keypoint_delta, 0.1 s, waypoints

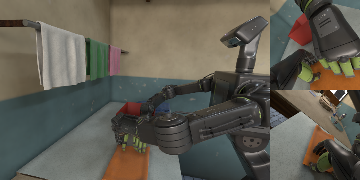R 67 462 650, 0 100 1, -28 1 -96, 34, tips 15 22 124, 21 72 125, 4 71 125, -13 72 122, -27 74 109. L -42 461 666, 1 100 0, 3 0 -100, 34, tips 15 -22 124, 21 -71 125, 4 -72 125, -13 -72 122, -28 -74 110. Base. Camera 487, 1 21 98, 100 -4 0

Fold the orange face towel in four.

R498502501499500494501500502t500500499i500501500m500500500r500500500l500501500 L500502500500500500500500500t500500500i500500500l500499500 B500500500
